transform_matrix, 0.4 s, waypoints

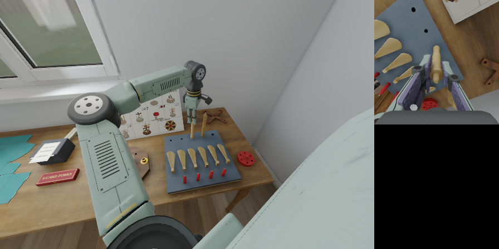R 619 -357 170, -1 0 -100, 58 -82 0, 19. Base. Head -35 43. Camera 224 -47 598, 60 -42 -68, -57 -82 0
matrix: 0.815 0.579 -0.005 0.619 0.579 -0.815 -0.004 -0.357 -0.006 0.000 -1.000 0.170; gripper: 0.019
base: 0.000 0.000 0.000
head: -0.605 0.751

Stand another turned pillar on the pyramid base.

matrix: 0.815 0.579 -0.002 0.619 0.579 -0.815 0.000 -0.357 -0.002 -0.001 -1.000 0.187; gripper: 0.009
base: -0.001 0.000 0.000
